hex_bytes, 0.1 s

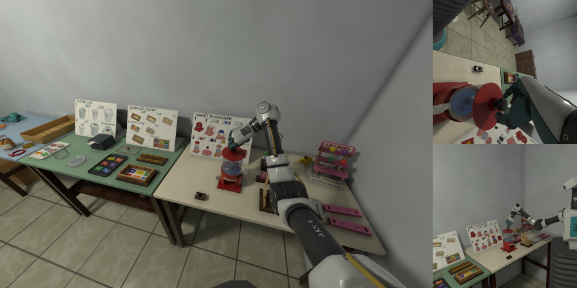R 91 426 560, -24 87 42, -87 0 -50, 21, tips 15 22 124, 15 72 126, 6 43 74, -10 40 66, -21 39 60. Base. Camera 681, 0 59 81, 100 0 0

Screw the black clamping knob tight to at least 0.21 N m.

8028067FA84E7FF890D858008008008007F1801800800800800800800800800800800800800
